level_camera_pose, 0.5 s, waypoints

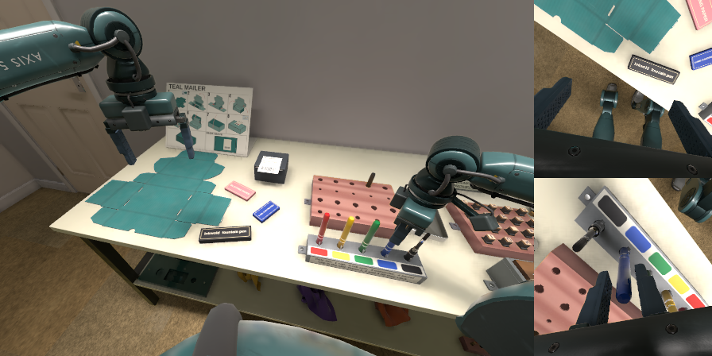R 304 390 269, 1 100 1, -67 1 -74, 28. L -226 232 357, 0 100 0, 98 0 19, 110. Base. Camera 513, 0 64 77, 100 0 0
R576597317501600501433501426028 L444558339500600500598500519110 B500500500

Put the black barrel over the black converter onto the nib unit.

R576587318501600501455502411028
